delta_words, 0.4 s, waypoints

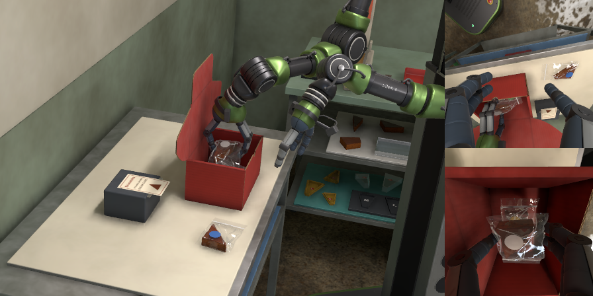R 70 886 1763, 2 100 0, 98 -2 -17, 58, tips 0 -38 146, 12 38 146, -12 37 146. L 215 808 1600, -25 96 10, -51 -5 -86, 86, tips 0 52 146, 12 -51 146, -12 -51 147. Base. Camera 1849, 3 45 89, 100 -6 0

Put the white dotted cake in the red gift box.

R down 32 tipaway 0 open 27t500486500i500513500m500514500 L right 0 open 1t500500499i500500500m500500500 B500500500
